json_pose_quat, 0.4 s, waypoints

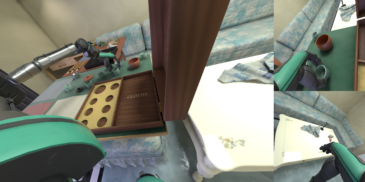R 438 -234 983, 0 0 -100, 100 0 0, 96, tips 15 -12 123, 21 106 124, 4 106 125, -13 107 122, -28 104 102. L 526 580 802, 0 0 -100, -99 12 0, 40, tips 16 -18 124, 24 -72 125, 6 -74 126, -10 -40 58, -21 -40 53. Base. Head 42 25. Camera 250 62 1065, 44 61 -66, 61 -74 -28
{"right": {"position": [0.438, -0.234, 0.983], "rotation": [0.001, -0.708, -0.707, 0.001], "gripper": 0.096, "thumb": [0.015, -0.012, 0.123], "index": [0.021, 0.106, 0.124], "middle": [0.004, 0.106, 0.125], "ring": [-0.013, 0.107, 0.122], "little": [-0.028, 0.104, 0.102]}, "left": {"position": [0.526, 0.580, 0.802], "rotation": [0.003, 0.664, -0.748, 0.000], "gripper": 0.040, "thumb": [0.016, -0.018, 0.124], "index": [0.024, -0.072, 0.125], "middle": [0.006, -0.074, 0.126], "ring": [-0.010, -0.040, 0.058], "little": [-0.021, -0.040, 0.053]}, "base": [0.000, 0.000, 0.000], "head": [0.732, 0.436]}

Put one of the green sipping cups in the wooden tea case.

{"right": {"rotation": [0.000, -0.707, -0.707, 0.000]}, "left": {"position": [0.526, 0.580, 0.813], "rotation": [0.005, 0.660, -0.751, -0.003], "gripper": 0.025, "thumb": [0.016, -0.033, 0.122], "index": [0.023, -0.065, 0.124], "middle": [0.006, -0.066, 0.123], "ring": [-0.010, -0.041, 0.057], "little": [-0.021, -0.041, 0.051]}, "head": [0.729, 0.440]}
